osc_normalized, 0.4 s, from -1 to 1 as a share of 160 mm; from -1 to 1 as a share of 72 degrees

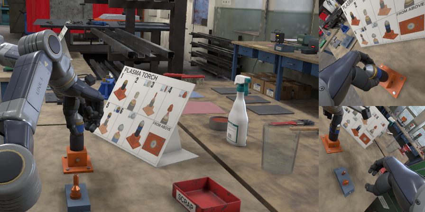R 453 -218 219, 4 1 -100, 97 24 4, 31, tips 15 24 124, 24 70 125, 6 70 125, -10 40 66, -21 39 60. L 569 58 134, 0 0 -100, -78 -62 0, 35, tips 15 -21 124, 23 -71 125, 6 -71 126, -10 -42 56, -22 -41 51. Base. Camera 26 -1096 527, 58 78 -25, 81 -59 4

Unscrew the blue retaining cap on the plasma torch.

[0.000, 0.001, 0.000, 0.000, 0.000, 0.000, 0.36, 0.000, 0.000, 0.000, 0.000, 0.000, 0.000, 0.000, 0.000, 0.000, 0.000, 0.000, 0.000, 0.000, 0.000, 0.000, -0.002, -0.005, 0.000, 0.002, -0.001, 0.169, 0.16, -0.023, 0.244, 0.085, 0.016, -0.144, 0.039, 0.003, -0.142, 0.049, 0.000, 0.000, 0.000, 0.000, 0.000, 0.000, 0.000, 0.000, 0.000]
